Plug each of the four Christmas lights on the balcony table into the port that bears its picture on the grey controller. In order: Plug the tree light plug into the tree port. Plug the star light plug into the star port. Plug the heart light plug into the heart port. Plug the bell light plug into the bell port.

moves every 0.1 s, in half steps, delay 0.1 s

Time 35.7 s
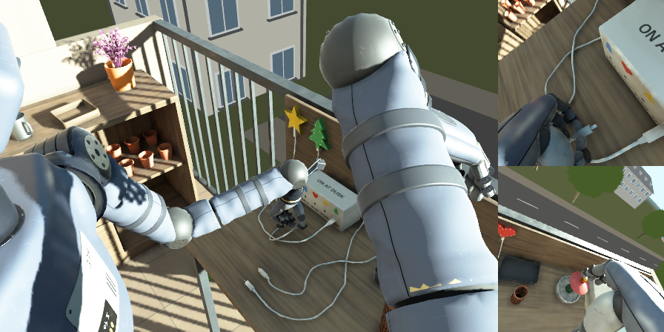C538 R547587348500600500598500520096t515488623i521606624m504606625r487607622l472604602e523571268 L519709448532590469556456430000t518463605i519443607m507455563r490458556l478458551e445664413

L545506531
L546506532
L539504528
L529502522
L521500515
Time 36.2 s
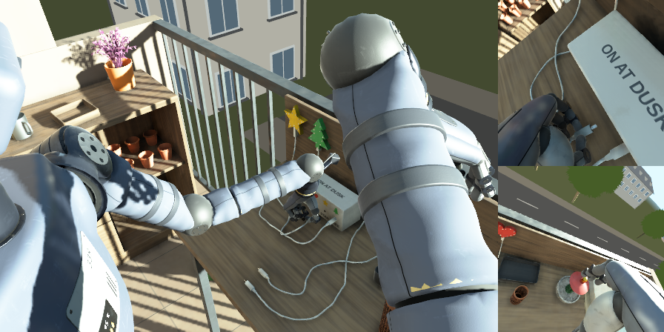C538 R547587348500600500598500520096t515488623i521606624m504606625r487607622l472604602e523571268 L531711456531590468556456430000t518463605i519443607m507455563r490458556l478458551e459656417

L516500512
L513500510
L512500507
L512498507
L513498505
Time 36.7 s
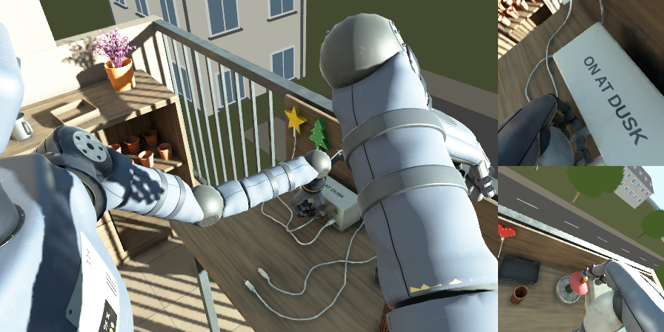C538 R547587348500600500598500520096t515488623i521606624m504606625r487607622l472604602e523571268 L535711459531590468556456430000t518463605i519443607m507455563r490458556l478458551e463653417

L515498506
L518498508
L520496509t504484491i504518487r499499500
L518496508501500498500
hold
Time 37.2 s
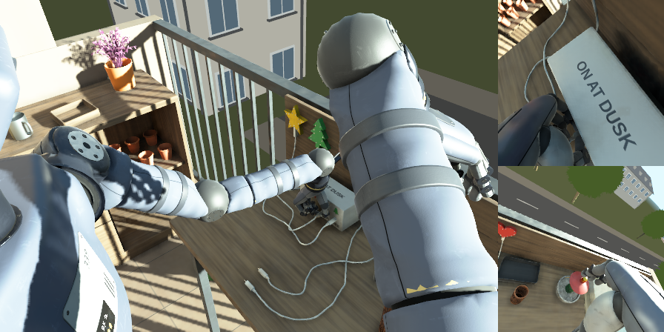C538 R546587348500600500598500520096t515488623i521606624m504606625r487607622l472604602e523571268 L537711460531590468557456430000t517463605i519443607m507455563r490458556l478458551e466649418

hold
L506498501
L501498498
L498498496
L496500495
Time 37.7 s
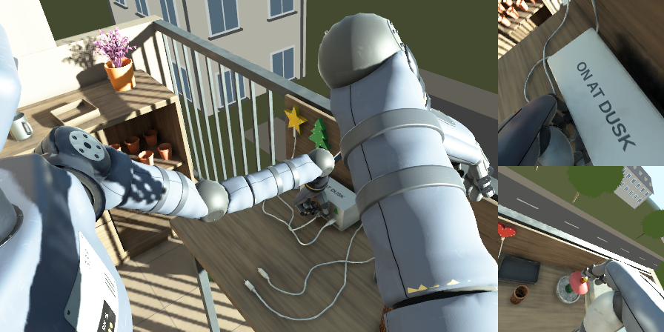C538 R546587348500600500598500520096t515488623i521606624m504606625r487607622l472604602e523571268 L537711460531590469556456430000t517463605i519443607m507455563r490457556l478458551e465650418

hold
L498498496
hold
hold
L500500500t502487494i503514491
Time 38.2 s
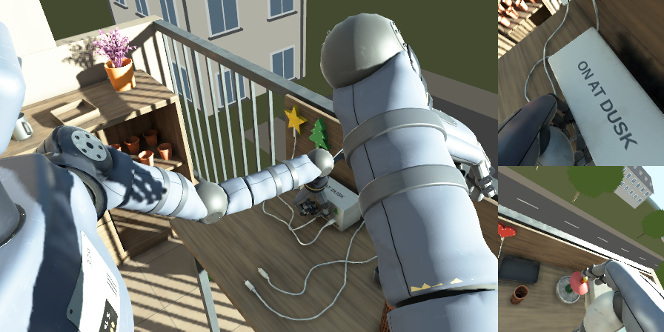C538 R547587348500600500598500520096t515488623i521606624m504606625r487607622l472604602e523571268 L537711460531590469556456430000t518463605i519443607m507455563r490457556l478458551e465651418

L502500501t501496498i501505497
Lt500501500i500499500
L500498500t500502500i500498500
L496494500t501503500i500498500
L489486498
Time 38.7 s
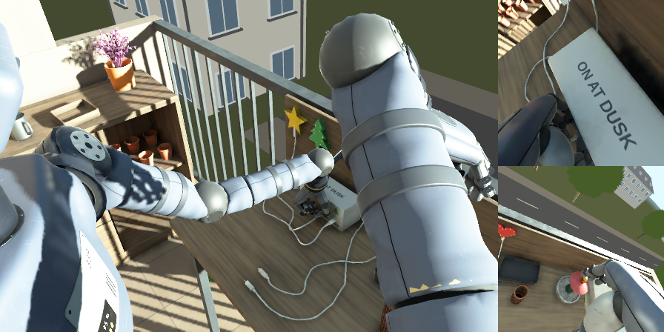C538 R547587348500600500598500520096t515488623i521606624m504606625r487607622l472604602e523571268 L537711460531590469556456430002t518465605i519441608m507455563r490457556l478458551e465651418

L475472492t500501500
L460462486t499502500i499496500m500501503r500501502l500501501
L457452482507506495500t499502501m500501507r500500504l501503503
L463442481516512488500m500502507r500501504l500501504e429536503
L483434490532524477500t500502501m500501507r500502507l501501503
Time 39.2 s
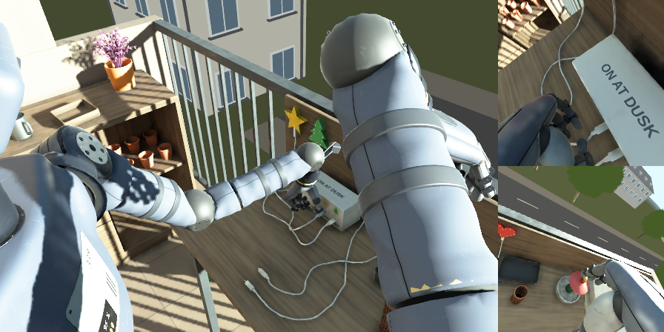C538 R547587348500600500598500520096t515488623i521606624m504606625r487607622l472604602e523571268 L529702458532590471554457428006t518468605i518437607m507456566r490458558l478459552e455657417

L506426501550538466500m500500505l501501506
L524414502558550460500
L535408492561558459500r500500502
L539402472562562462500m500500501e426494531
L540400451561566464500e432484537
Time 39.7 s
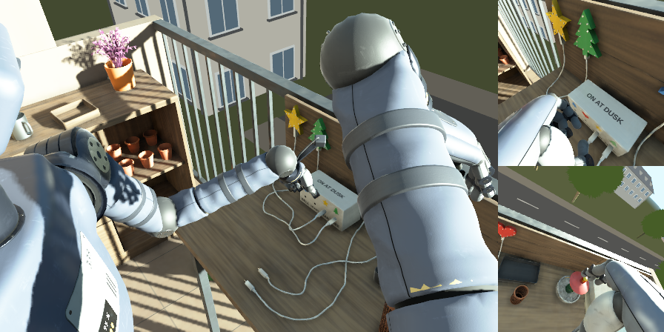C538 R547587348500600500598500520096t515488623i521606624m504606625r487607622l472604602e523571268 L533678456556583496505492400009t518470606i518436608m507457573r490460565l479461559e430662423

L539406430559570467500e440478539
L535412409558572471500e450472542
L527422391556574475500e459464546
L518436378555576477500e468456551
L507452370554578478500
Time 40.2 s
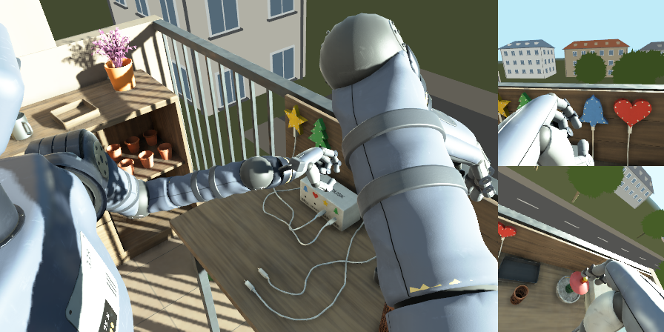C538 R547587348500600500598500520096t515488623i521606624m504606625r487607622l472604602e523571268 L542655436573569495453544423009t518470606i518436608m507457574r490460566l479461559e419656432

L495466365552580482500
L484484365553580485500
L472500370553580485500
L463516386549576487500
L457528403544570491500
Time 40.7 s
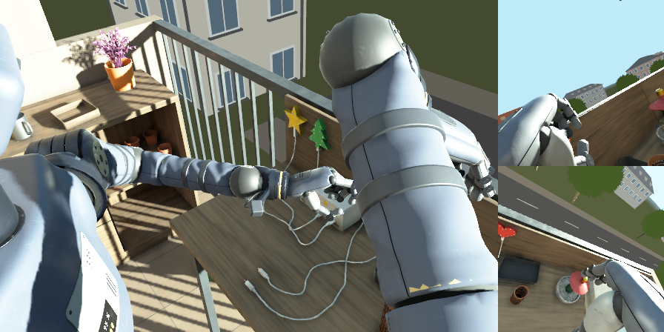C538 R547587348500600500598500520096t515488623i521606624m504606625r487607622l472604602e523571268 L540647399572565474433575501009t518470606i518436608m507457574r490460566l479461559e418640447

L452538419543568493500
L446546434543568493500
L441556447543570493500e548434521
L432572462547576495500e545454510
L423588481551580500500
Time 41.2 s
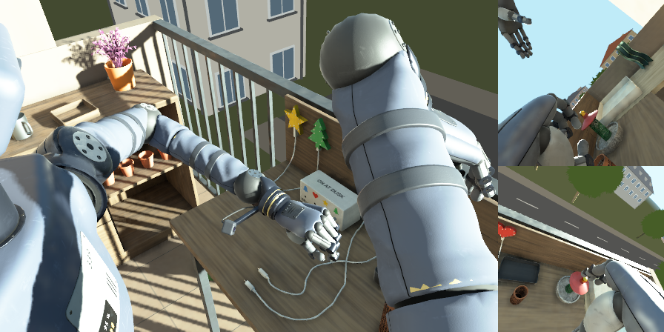C538 R547587348500600500598500520096t515488623i521606624m504606625r487607622l472604602e523571268 L526658376556573461463564567009t518470606i518436608m507457574r490460566l479461559e429619457

L422592507551582500500
L426594531551584504500
L432594557551582509500
L441588581549580512500
L455580601546576516500
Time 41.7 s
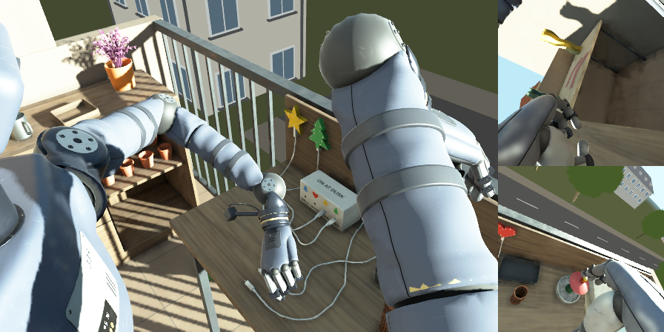C538 R547587348500600500598500520096t515488623i521606624m504606625r487607622l472604602e523571268 L504684380527591468529524593009t518470606i518436608m507457574r490460566l479461559e441614456

L468570614547568518500
L480562618543558521500
L490556608537546519500
L495552576527532513500
L500546544517518507500
